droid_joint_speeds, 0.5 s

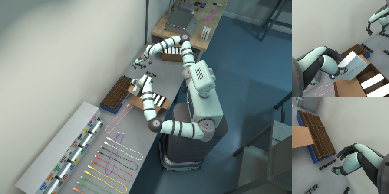R joints 68 112 -61 117 102 -59 52, 462 -424 202, 0 0 -100, 100 -5 0, 32, tips 13 17 105, 20 62 106, 5 62 105. L joints 100 18 -56 83 91 -88 91, 481 -183 260, -12 -27 -96, -89 45 -1, 18, tips 12 -26 104, 20 -56 105, 6 -56 105. Torso joints 238. Base. Camera 492 697 1348, -6 -58 -81, -100 5 3

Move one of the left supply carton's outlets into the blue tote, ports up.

[0.01, -0.11, 0.04, -0.03, 0.16, 0.11, 0.16, 0.60, 0.000, 0.000, 0.000, 0.000, 0.000, 0.000, 0.000, 0.000, 0.000, -0.45, 0.36, 0.30, 0.22, 0.03, 0.39, -0.11, 0.97, 0.000, 0.000, 0.000, 0.000, 0.000, 0.000, 0.000, 0.000, 0.000, 0.000, 0.000, 0.000, 0.000]
